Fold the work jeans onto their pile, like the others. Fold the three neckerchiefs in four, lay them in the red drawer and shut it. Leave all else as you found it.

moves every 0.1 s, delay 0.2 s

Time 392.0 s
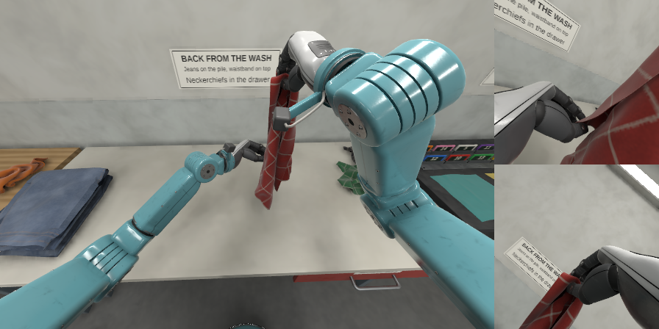C542 R519527342488565575490424564000t517544622i523557625m505553623e571572298 L517589358594534499499500400000t515462624i521446625m504452625e426597281 E500542

Lt503472487i499519491
Lm500508496
hold
Lt504473487i501521490
hold
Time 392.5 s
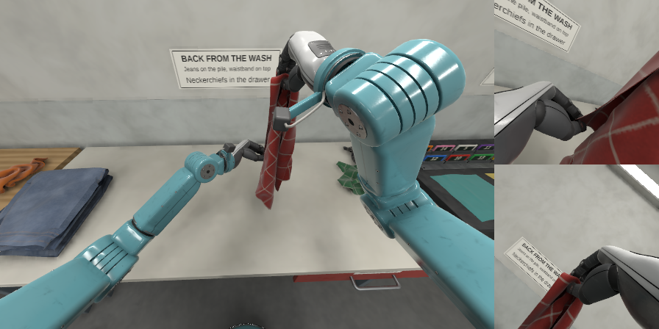C542 R519527342488565575490424564000t517544622i523557625m505553623e571572298 L517589358594534499499500400000t514459624i519446626m504453624e427597281 E500542

Lt504473487
hold
hold
hold
hold
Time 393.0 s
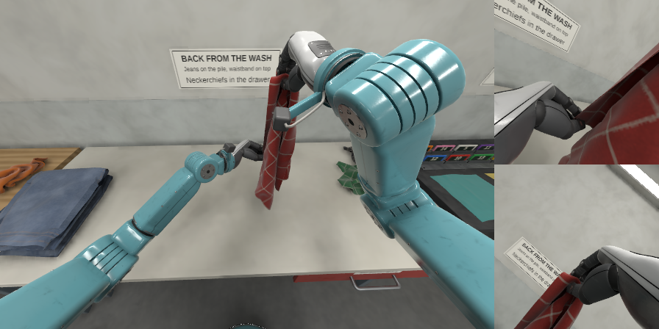C542 R519527342488565575490424564000t517544622i523557625m505553623e571572298 L517589358594534499499500400000t514455623i521445626m503453624e426597281 E500542

hold
hold
hold
hold
hold
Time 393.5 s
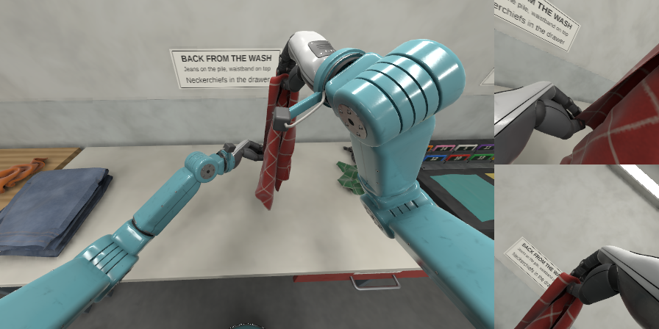C542 R519527342488565575490424564000t517544622i523557625m505553623e571572298 L517589358594534499499500400000t514455623i521445626m503453624e426597281 E500542

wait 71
R502504501499499500500 L494504501501499503500
R504508502497498501500 L486507501503499506500
R505512504496497501500 L480509502504498509500
R505513505495496501500 L476510502505498511500
R506515505494496501500 L474508502505498512500
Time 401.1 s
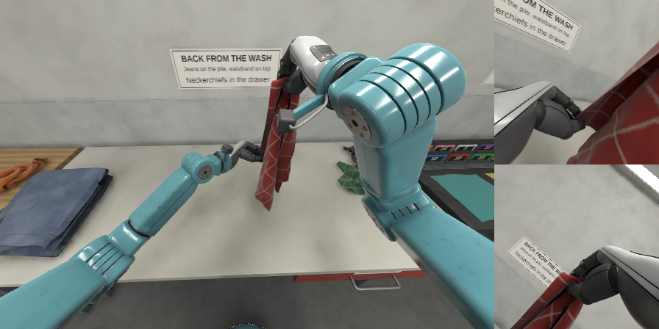C542 R520530343486567573490425566000t517544622i523557625m505553623e572574297 L513591358592539501500503400000t514455623i521445626m503453624e425597281 E500542

R506514505494496501500 L474505502505499512500
R506514505495496501500 L473502502505499512500
R506513504495496501500 L473499501505499511500
R505513504495497501500 L472496500504498510500
R505512504496497501500 L471493499504498510500
